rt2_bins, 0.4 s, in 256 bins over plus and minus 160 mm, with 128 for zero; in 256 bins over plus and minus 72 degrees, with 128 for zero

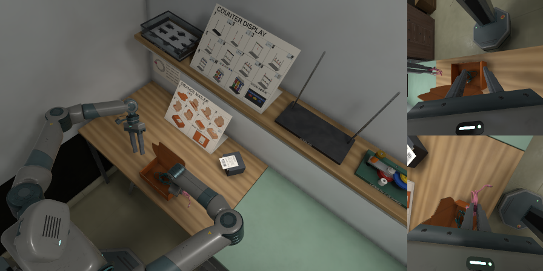R 589 -59 987, 15 0 -99, -96 -24 -14, 10. L 596 264 1002, -34 -52 -79, -13 85 -50, 50. Base. Camera 145 -397 2308, 49 30 -82, 64 -76 11

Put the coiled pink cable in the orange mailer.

0 131 175 129 129 121 125 237 161 150 150 120 172 171 155 128 128 128
